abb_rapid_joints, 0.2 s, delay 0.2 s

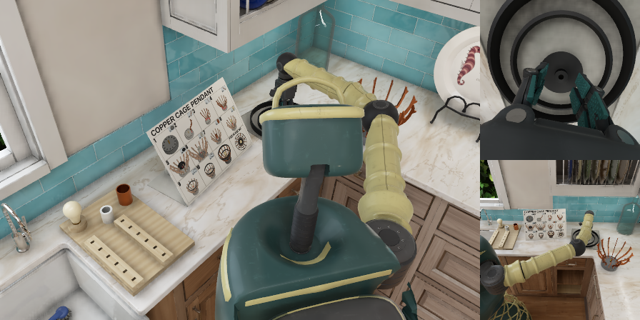R joints 93 30 80 54 -83 -85 -80, 992 -305 58, 0 0 -100, 97 22 0, 52. Torso joints 675. Base. Camera -445 258 1143, 72 -19 -66, -24 -97 1
MoveAbsJ [93.0,30.5,80.4,53.5,-83.1,-85.1,-80.4], vmax, fine, tool0;
g_MoveTo 52.0;
Set_torso [675.2];
Set_base [0.0,0.0,0.0];

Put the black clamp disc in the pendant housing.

MoveAbsJ [92.5,30.0,80.1,52.8,-83.0,-84.5,-80.7], vmax, fine, tool0;
Set_base [-0.1,0.1,0.0];
